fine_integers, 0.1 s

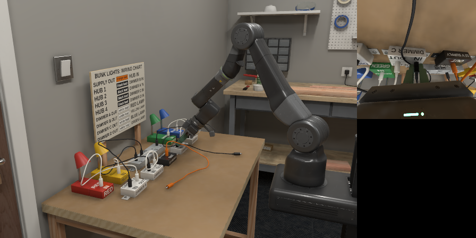R 626 -130 52, 63 17 -75, -26 97 0, 12. Base. Camera 81 1183 567, 37 -89 -27, -92 -38 -1
62598,-12984,5250,-3177,24085,1124,1244,0,0,0

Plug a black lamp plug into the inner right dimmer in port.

62610,-13026,5344,-3196,24102,1124,45,6,-17,3
